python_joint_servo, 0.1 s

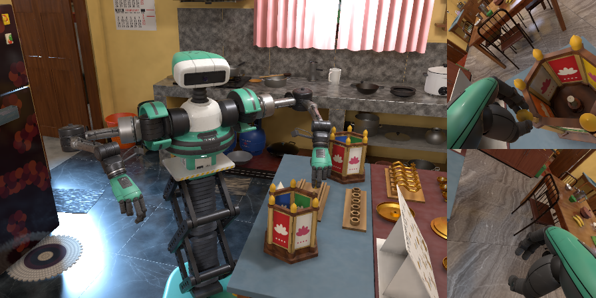R joints 102 104 -89 122 92 -63 3, 396 -401 331, 0 0 -100, 96 26 0, 34, tips 15 22 124, 24 71 125, 6 71 125, -10 40 66, -21 39 60. L joints 73 94 -72 123 95 -52 -7, 414 309 274, -1 1 -100, -82 57 1, 17, tips 16 -33 125, 21 -64 127, 4 -65 127, -10 -40 66, -21 -39 59. Torso joints 316. Base. Camera 1491 -624 1031, -82 41 -40, 45 89 -2
right.servo_j([1.779, 1.821, -1.550, 2.124, 1.598, -1.092, 0.046])
right.gripper.move(0.034)
right.move_thumb(0.015, 0.022, 0.124)
right.move_index(0.024, 0.071, 0.125)
right.move_middle(0.006, 0.071, 0.125)
right.move_ring(-0.010, 0.040, 0.066)
right.move_little(-0.021, 0.039, 0.060)
left.servo_j([1.271, 1.633, -1.248, 2.138, 1.650, -0.901, -0.129])
left.gripper.move(0.017)
left.move_thumb(0.016, -0.033, 0.125)
left.move_index(0.021, -0.064, 0.127)
left.move_middle(0.004, -0.065, 0.127)
left.move_ring(-0.010, -0.040, 0.066)
left.move_little(-0.021, -0.039, 0.059)
torso.move(0.316)
base.move(0.000, 0.000, 0.000)

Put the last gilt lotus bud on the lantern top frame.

right.gripper.move(0.035)
right.move_little(-0.021, 0.039, 0.059)
left.servo_j([1.255, 1.631, -1.260, 2.138, 1.640, -0.878, -0.142])
left.gripper.move(0.002)
left.move_thumb(0.016, -0.048, 0.121)
left.move_index(0.021, -0.057, 0.125)
left.move_middle(0.005, -0.059, 0.125)
left.move_ring(-0.010, -0.040, 0.065)
left.move_little(-0.021, -0.039, 0.060)
